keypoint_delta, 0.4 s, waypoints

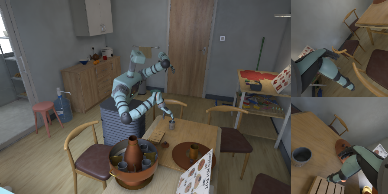R 166 754 1209, 0 100 -1, 78 0 -62, 66, tips 13 0 104, 18 79 105, 3 79 106. L 261 590 1948, 0 100 1, -88 0 47, 81, tips 13 10 103, 18 -89 104, 3 -90 105. Base. Camera 1658, -1 42 91, 100 1 0

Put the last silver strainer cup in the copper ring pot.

R546532578497500507502502498t500500500i500500500m500500500 L500500501 B500500500
